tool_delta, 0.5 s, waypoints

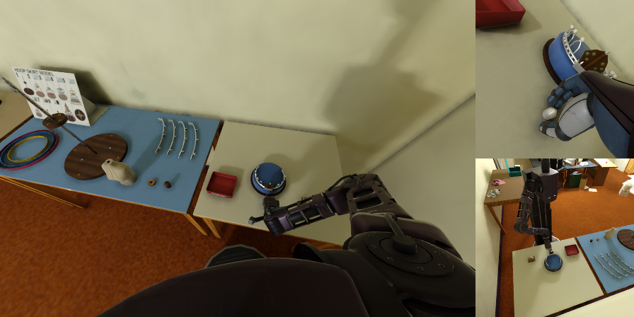R 124 739 223, 0 100 0, 13 0 99, 28, tips 13 19 104, 21 59 105, 5 60 106, -8 33 51, -18 33 47. Base. Head -10 56. Camera 754, 0 83 56, 100 0 0

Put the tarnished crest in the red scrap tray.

R501500478499501500499t500499500i499499500m500500500r500500504l501500503 B500500500 E500499
